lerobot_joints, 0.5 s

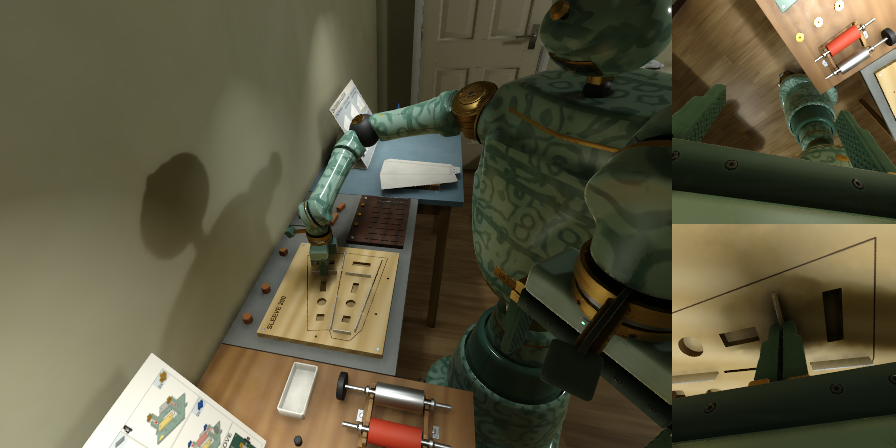R joints 64 59 -86 94 94 -81 89, 441 -357 32, 0 0 -100, -47 -88 0, 2. L joints 140 50 -113 97 160 -123 85, 451 291 443, 0 0 -100, 0 -100 0, 110. Torso joints 354. Base. Camera 678 357 762, -30 -74 -60, -90 43 -8
{"right_j1.pos": 64.3, "right_j2.pos": 59.5, "right_j3.pos": -85.8, "right_j4.pos": 94.1, "right_j5.pos": 94.4, "right_j6.pos": -80.9, "right_j7.pos": 88.8, "right_grip.pos": 2, "left_j1.pos": 139.6, "left_j2.pos": 50.3, "left_j3.pos": -112.8, "left_j4.pos": 96.7, "left_j5.pos": 160.1, "left_j6.pos": -122.5, "left_j7.pos": 85.4, "left_grip.pos": 100, "t1.pos": 354.0, "forward.pos": 0.0, "left.pos": 0.0, "turn_left.pos": 0.0}

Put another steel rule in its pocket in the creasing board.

{"right_j1.pos": 64.0, "right_j2.pos": 59.3, "right_j3.pos": -85.8, "right_j4.pos": 93.6, "right_j5.pos": 94.2, "right_j6.pos": -80.4, "right_j7.pos": 88.2, "right_grip.pos": 12, "left_j1.pos": 139.6, "left_j2.pos": 50.3, "left_j3.pos": -112.9, "left_j4.pos": 96.7, "left_j5.pos": 160.1, "left_j6.pos": -122.5, "left_j7.pos": 85.4, "left_grip.pos": 100, "t1.pos": 354.0, "forward.pos": 0.0, "left.pos": 0.3, "turn_left.pos": 0.0}
